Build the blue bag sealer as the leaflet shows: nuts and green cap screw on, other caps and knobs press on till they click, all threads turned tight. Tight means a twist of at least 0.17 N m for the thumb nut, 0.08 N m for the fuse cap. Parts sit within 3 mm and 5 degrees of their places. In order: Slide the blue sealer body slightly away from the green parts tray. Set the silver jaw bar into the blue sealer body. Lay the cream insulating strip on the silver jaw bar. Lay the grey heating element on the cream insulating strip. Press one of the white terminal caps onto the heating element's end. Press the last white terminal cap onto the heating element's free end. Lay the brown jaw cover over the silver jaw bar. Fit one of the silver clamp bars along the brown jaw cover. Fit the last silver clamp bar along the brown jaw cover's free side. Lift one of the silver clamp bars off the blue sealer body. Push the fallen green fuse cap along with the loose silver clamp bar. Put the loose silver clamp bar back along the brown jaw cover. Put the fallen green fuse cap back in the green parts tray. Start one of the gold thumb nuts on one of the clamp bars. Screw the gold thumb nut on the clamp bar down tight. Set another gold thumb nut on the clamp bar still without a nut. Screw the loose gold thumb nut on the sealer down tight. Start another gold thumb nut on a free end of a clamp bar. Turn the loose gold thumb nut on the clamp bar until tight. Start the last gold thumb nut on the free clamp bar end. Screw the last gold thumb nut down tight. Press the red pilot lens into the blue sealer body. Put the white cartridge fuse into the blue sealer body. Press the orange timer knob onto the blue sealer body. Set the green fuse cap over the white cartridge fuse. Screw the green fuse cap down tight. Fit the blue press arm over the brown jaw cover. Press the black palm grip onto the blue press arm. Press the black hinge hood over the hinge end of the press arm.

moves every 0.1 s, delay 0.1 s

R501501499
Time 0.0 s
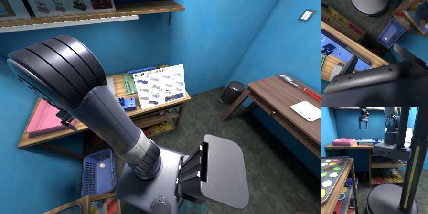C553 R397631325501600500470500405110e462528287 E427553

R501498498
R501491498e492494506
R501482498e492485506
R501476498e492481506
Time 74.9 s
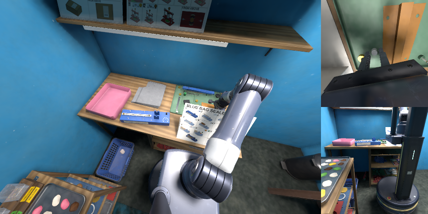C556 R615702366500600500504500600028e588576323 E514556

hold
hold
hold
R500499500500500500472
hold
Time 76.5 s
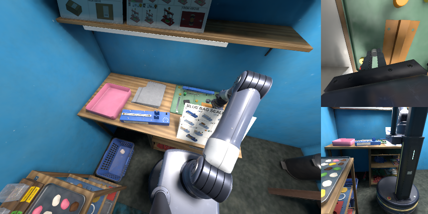C556 R604697369500600500487500599017e579569324 E514556

R437485513500474500500
R434484513500473500500
R434483513500472501500
R434484510500472501500
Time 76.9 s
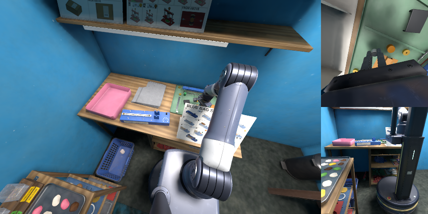C556 R577690375501600500450500587017e562563326 E514556

R435484508500473501500
R434484503500473500500
R433483499500473500500
R435483493500473501500
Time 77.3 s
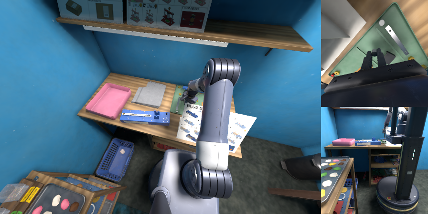C556 R549683378501600500419501559017e545558325 E514556

R435483489500473501500
R436483484500473500500
R437484480500473500500
R438484476500473501500
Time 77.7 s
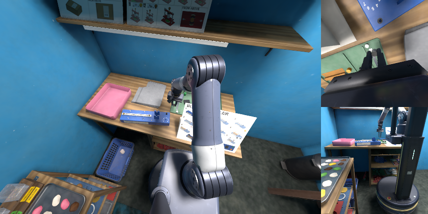C556 R521676373501600500403501522017e529552318 E514556

R439484475500473501500
R441485476500474500500
R444488477499475500500
R450497479499478501500
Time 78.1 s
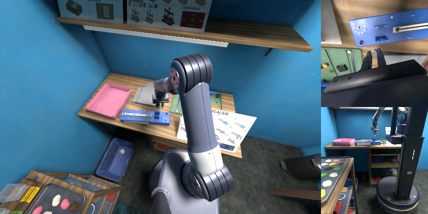C556 R495670363501600500402501482017e516548310 E514556

R459507483500481501500
R473518489500487501500
R486524494500493500500
R496522497500497500500
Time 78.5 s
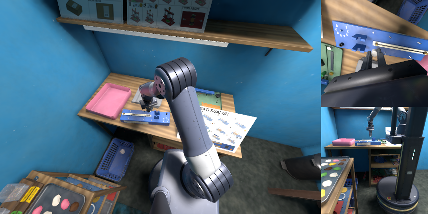C556 R480675357500600500409500459017e508553311 E514556

R499516499
R501508500
hold
hold
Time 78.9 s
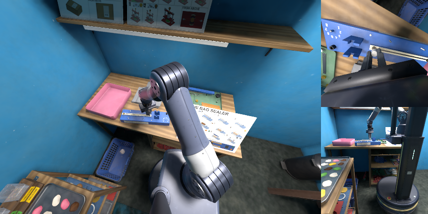C556 R479681357500600500410500457017e507556312 E514556

R501499499
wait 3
R502499499
hold
hold
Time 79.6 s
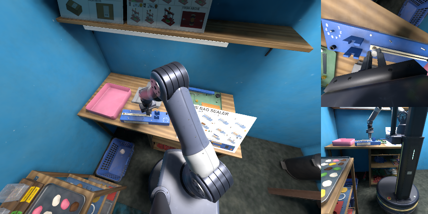C556 R479681357500600500409500457017e507556312 E514556

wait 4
R501501499
R501503498
R500503498
R500503499
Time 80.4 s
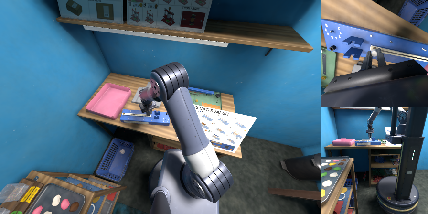C556 R479682357500600500409500458017e507556313 E514556

R501503499
R501504499
hold
hold
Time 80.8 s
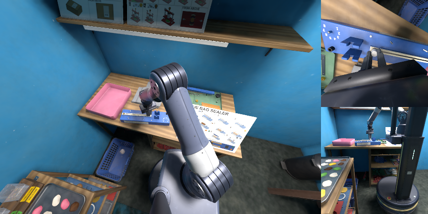C556 R479684357500600500409500457017e506557313 E514556

hold
R501503499
R501507499
R501509500
R501508499
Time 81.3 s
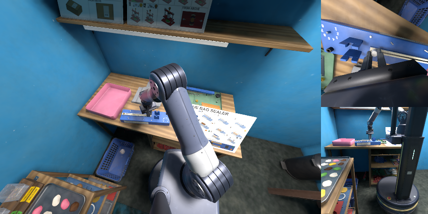C556 R479685357500600500409500457017e506558314 E514556

R501512499
R501515499
R501516499
hold
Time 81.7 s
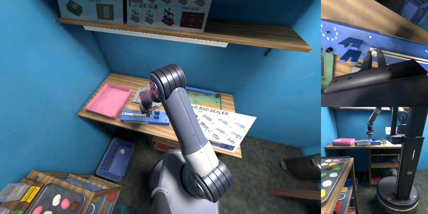C556 R479686357500600501410500457018e505559315 E514556

hold
hold
R501507499
R501502499
R501500499
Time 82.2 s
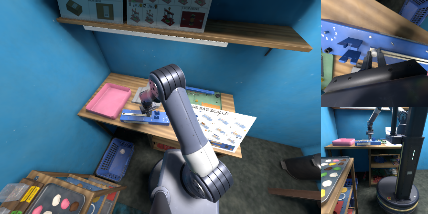C556 R479686357500600500410500457017e505559315 E514556

R501498499
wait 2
R501497499500500500511
hold
R501498499
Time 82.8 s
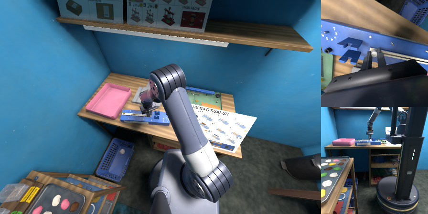C556 R479686357500600500410500457024e506558314 E514556

hold
R501492499
R501478499
R509465501500503500500
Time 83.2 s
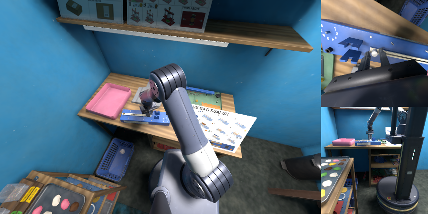C556 R479683357500600500410500457028e507556312 E514556

R521459505500508500500
R538467510500513500500
R554488515500516500500
R564504518500519500500
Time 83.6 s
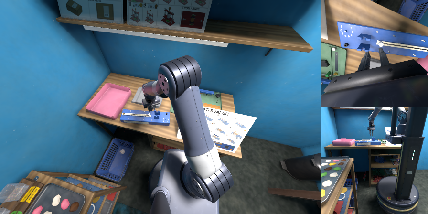C556 R491669360500600500404500471028e518547310 E514556

R566511519500519500500
R565513518500519500500
R563515518500519500500
R555518516500517500500
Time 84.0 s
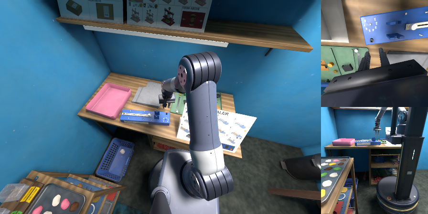C556 R518674368499600500400499499028e532550317 E514556

R546524513500515499500
R532528508501512499500
R519530505501508499500
R509527502500504500500
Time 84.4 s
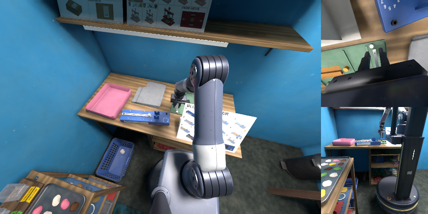C556 R535685373500600500402500519028e539558325 E514556

R503520500
R501512499
hold
R500500499
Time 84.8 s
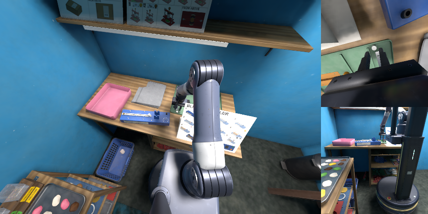C556 R537693373500600500402500522028e540562328 E514556

hold
hold
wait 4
R501508499
R502516499
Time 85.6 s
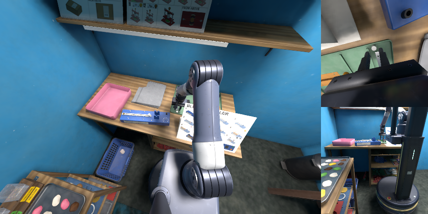C556 R537693373500600500402500521028e540562328 E514556

R502518499
R502516499
R501513499
R501509499
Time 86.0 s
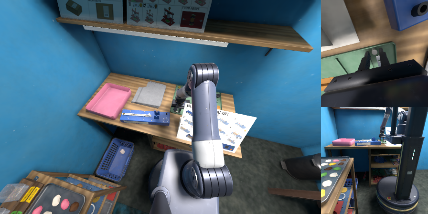C556 R537701373500600499402500521028e540569332 E514556

R500503499501500500500
hold
hold
hold
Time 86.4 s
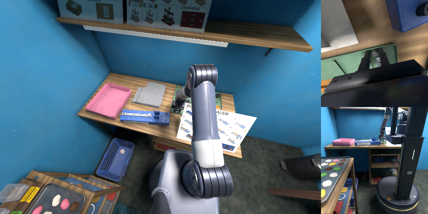C556 R537702373500600500402500521028e540569332 E514556

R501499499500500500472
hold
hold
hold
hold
